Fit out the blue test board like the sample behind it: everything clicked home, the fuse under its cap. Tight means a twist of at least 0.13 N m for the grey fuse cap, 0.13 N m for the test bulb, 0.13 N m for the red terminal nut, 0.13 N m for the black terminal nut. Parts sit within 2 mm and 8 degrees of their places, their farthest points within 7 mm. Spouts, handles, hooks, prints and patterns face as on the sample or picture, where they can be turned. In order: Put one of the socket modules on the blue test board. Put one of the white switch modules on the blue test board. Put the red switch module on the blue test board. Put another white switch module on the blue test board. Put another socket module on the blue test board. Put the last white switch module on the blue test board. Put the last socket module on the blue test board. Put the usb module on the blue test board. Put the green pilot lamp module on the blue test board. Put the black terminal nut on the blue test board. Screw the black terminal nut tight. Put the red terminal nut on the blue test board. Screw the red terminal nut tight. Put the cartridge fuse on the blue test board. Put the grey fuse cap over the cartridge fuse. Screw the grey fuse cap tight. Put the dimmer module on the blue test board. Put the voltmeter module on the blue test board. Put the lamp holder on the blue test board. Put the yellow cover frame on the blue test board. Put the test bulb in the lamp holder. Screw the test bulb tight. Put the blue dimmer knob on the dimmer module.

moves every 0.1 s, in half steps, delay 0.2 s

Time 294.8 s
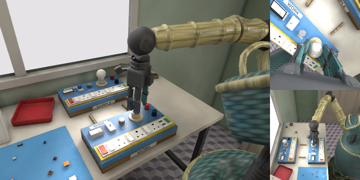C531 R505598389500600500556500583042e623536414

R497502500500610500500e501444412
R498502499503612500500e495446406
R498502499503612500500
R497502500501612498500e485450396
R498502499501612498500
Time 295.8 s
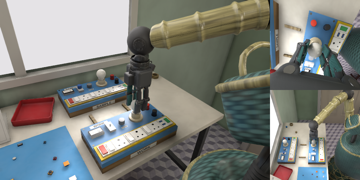C531 R505599389499600499550500413042e619509364

R500500500501498498510
hold
hold
hold
R498500499500492500500
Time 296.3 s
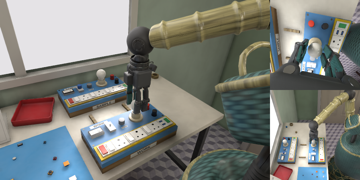C531 R505599389500600500546500411052e618509362

R498500499500454500500e514514554
R500500500500414500500
R502502504498396499500e523540609
R500500500498392499500
R500500500500392500500e514550605
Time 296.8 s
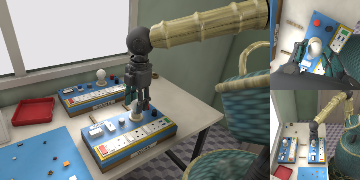C531 R505599389500600500572500431052e621512372

R501500498500392500500
R500502500498392499500e503554593
R498500499498392499500
R499502502498392499500e493558586
R500500500500392500500e491562582
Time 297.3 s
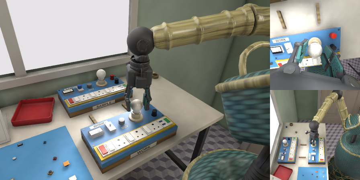C531 R505599389500600501597500525052e624525399

R500502500498392499500
R501500498498392499500e483562569
R498500499500392500500
R499502502500392500500e478564563
R500500500500392500500
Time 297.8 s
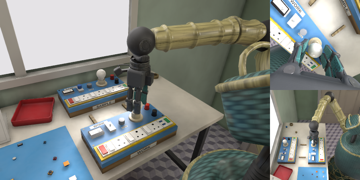C531 R505599389500600500530500596052e622541420

R500502500498392499500e475564553
R501500498500394497500e470566550
R500502500501400498486
R500502500500438500500e482538526
R500500497500478500500
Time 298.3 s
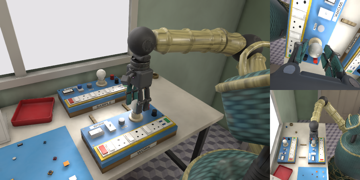C531 R505599389500600500434500575052e616558435

hold
R500500497500508500500
R500500497500546500500e513472482
R500500497500586500500
R500500497500606500500e528438454
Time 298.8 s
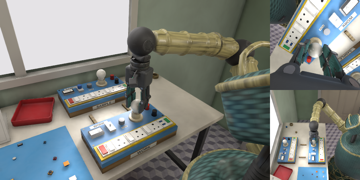C531 R505599389500600500417500556041e613563438

R498500499500610500500
R498500499500610500500e522436445
R498500499503608500500e519438442
R497500500500608500500
R497500500500610500500e514436432
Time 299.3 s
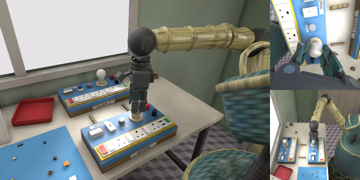C531 R506599389500600500494500600041e620547426

R497500500501610498500e511438429
R497500500501608498500e509440425
R497500500503610500500e506442419
R497500500503608500500
R497500500503608500500e499442408
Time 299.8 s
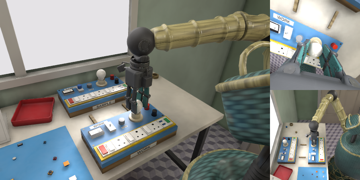C531 R505599389500600499582500558041e624531408

R499500502503608500500e496450416
R499500502503600500500e497478463
R499500502501586498500e497498493
R499500502500570500500e498494486
R499500502500552500500e499492484
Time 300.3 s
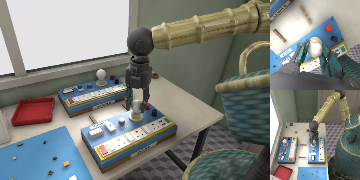C531 R505599389500600500593500464041e624519390

R498498499500534500500e497494493
hold
R498500499500512500500
hold
R498500499500508500510
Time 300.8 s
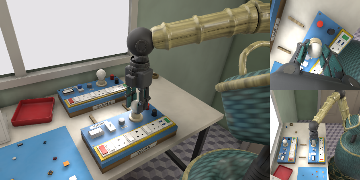C531 R505599389500600500575500434042e624519389

hold
hold
hold
hold
R500498500
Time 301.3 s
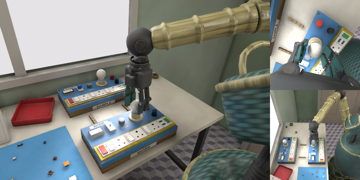C531 R505599389500600500573500431052e623518388

hold
R500500500
hold
R500498500
R500486500
R500474500
R498462499e506498495
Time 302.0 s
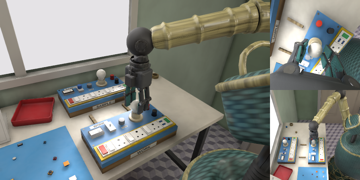C531 R505599389500600500572500431052e623518388

R499456502500500500480e507500497
R503458520500496500500
R507466539500488500500
R507480563500482500500
R510494580500476500500e511530554
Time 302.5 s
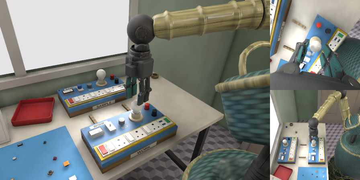C531 R505589391500600500573500432035e625518387

R512506594500474500500e512538567
R515512604500472500500e510542566
R514514605501470498500e509542560
R512516604501470498500e506542558
R512518604500470500500e507542556
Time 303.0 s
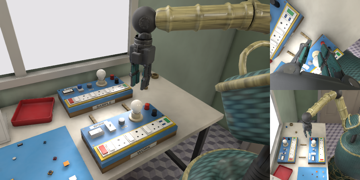C531 R509588413500600499586500449032e629526401

R512518604502470501500e506544553
R512520604502470501500e504544549
R513522602501470498500e501544547
R512524601501470498500e499544546
R512526601502470501500e498544545
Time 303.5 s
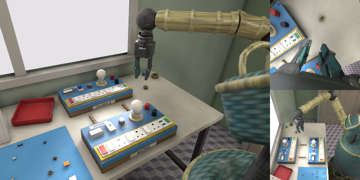C531 R513593441500600499597500475032e631538416

R512526601502472501500e497544542
R512528601502472501500e494544540
R512530601503470500500e491544537
R513532600503470500500e487542535
R510534593502474501500e486542534
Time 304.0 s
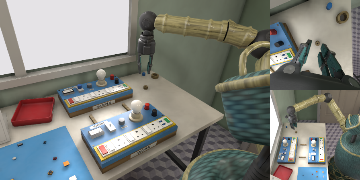C531 R516600469500600499600500502032e630551429

R508534586502476501500e485540531
R507534573503478500500e486534527
R507532556501482498500e488528521
R503526537500490500500
R502520521502494501500
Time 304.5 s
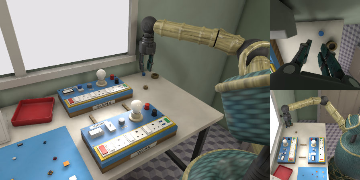C531 R520610494500600499596500527032e626562438

R501512508
R499506502
hold
hold
hold
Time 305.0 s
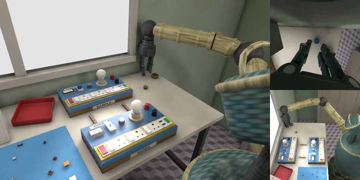C531 R521615499500600500595500532032e625565440

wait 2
R501506498
R501514498
R500520500
R500522500
R500522500
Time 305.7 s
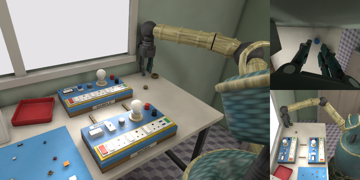C531 R521616499500600500595500532032e626566440

R500520500
R498514499e503510507
R498508499
R500504500
hold
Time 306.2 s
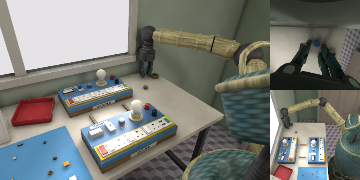C531 R521622499500600500595500532032e627568441

R501500498500500500478
hold
hold
hold
hold
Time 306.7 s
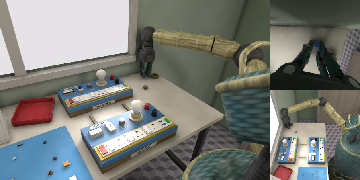C531 R521622499500600500595500532019e627568441

hold
R498486496
R497472490
R492460473500498500500
R487456452e500478486
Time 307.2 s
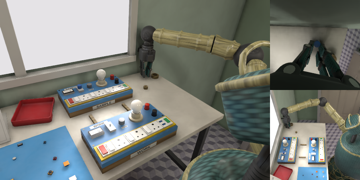C531 R521620499500600500595500532018e627568441

R481454430500496500500e503474482
R477456415498494499500e502468477
R475454407498494499500e500464476
R475456404500494500500e498464474
R474460401500494500500e498466474
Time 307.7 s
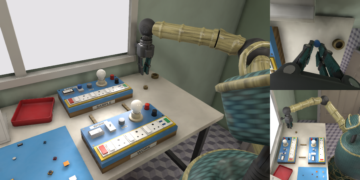C531 R516609482500600500593500535018e627560436

R473462400498494499500e494468474
R473464400498494499500e491468474
R474464398499494502500e491468474
R472468397499494502500e488470475
R472470397498494499500e482470473
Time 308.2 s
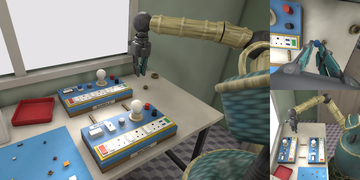C531 R509598455500600501591499541018e626551429

R472472397498494499500e481470472
R472472397497494500500e481470472
R472476394497494500500e478470472
R472480394500494500500e475472470
R472482394500494500500e472472470
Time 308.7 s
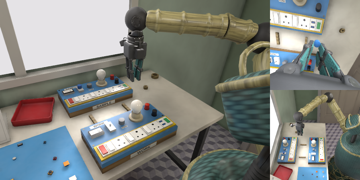C531 R501590427500600500589500546018e622542421

R472486394498494499500e470474469
R471490396497494500500e468474470
R472496394499494502500e466476469
R472502394500494500500e463478469
R472512397500494500500e460480470
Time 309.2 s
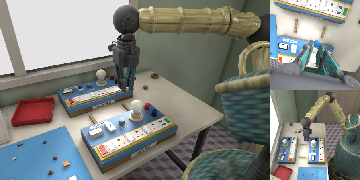C531 R493586399500600500586500551018e614534413

R473528403497494500500e461484472
R478540413497494500500e463490479
R484550440e470498491
R489554460499498502500e476504500
R494546481e487506505
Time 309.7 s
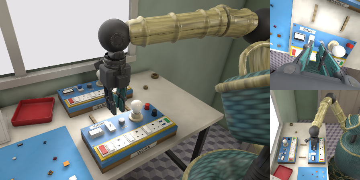C531 R486593373501600500583499555018e603529404

R497534493e491506506
R500518497
R500508500
R500504500
R500502500
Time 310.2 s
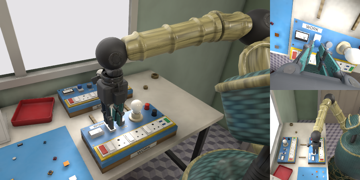C531 R485602369500600500583500556018e599530405

hold
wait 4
R500504500
R498510499
R498512499
R500510500
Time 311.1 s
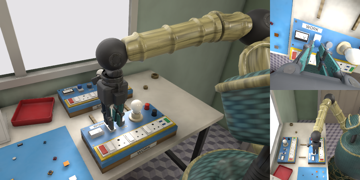C531 R485603369500600500583500556018e599530405

R500510500
R500510500
R500508500
hold
hold
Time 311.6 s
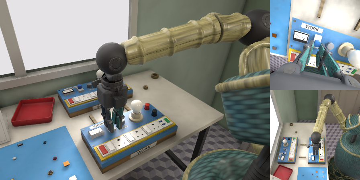C531 R485606369500600500583500556018e599530405

hold
R500506500
R500514500
R498522499e491508509
R500528500
R500534500
